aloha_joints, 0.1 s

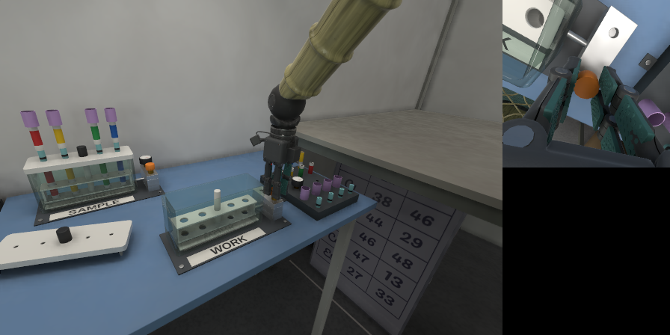R joints 156 -15 -4 112 22 -46 152, 676 -159 947, 1 0 -100, 26 -97 0, 25. Torso joints 487. Camera 272 218 1244, 74 -53 -40, -56 -83 6
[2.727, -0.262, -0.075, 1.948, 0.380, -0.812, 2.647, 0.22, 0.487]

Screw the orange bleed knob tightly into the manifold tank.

[2.726, -0.262, -0.076, 1.948, 0.380, -0.812, 2.647, 0.32, 0.487]
